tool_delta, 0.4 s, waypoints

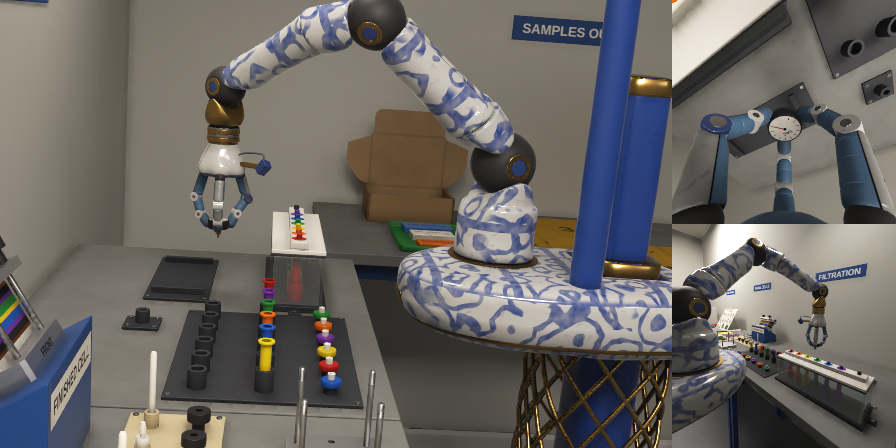R -191 371 1673, 0 100 0, -84 0 -55, 32, tips 0 -23 145, 21 13 146, -21 13 146. Base. Camera 512, 2 21 98, 100 -7 0

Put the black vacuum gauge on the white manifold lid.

R430374467501500500485t500533479i458475463m542476464 B500500500
